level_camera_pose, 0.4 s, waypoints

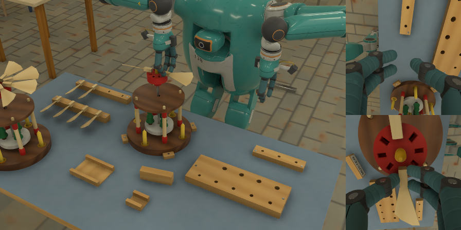R -24 662 1155, 5 100 0, 50 -2 87, 8, tips 0 -13 145, 12 12 146, -12 12 146. L 293 690 1051, 4 100 8, -44 9 -89, 18, tips 0 18 145, 12 -17 146, -12 -16 146. Base. Camera 1709, 0 59 81, 100 0 0
R494665539505600500550498587008t500500500i500500500m500500500 L573673513504600508456509411018t500500500i500500500m500500500 B500500500

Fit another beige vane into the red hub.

R494665539505600500550498587014t500497500i500503500m500503500 L573673513503600508456509411018
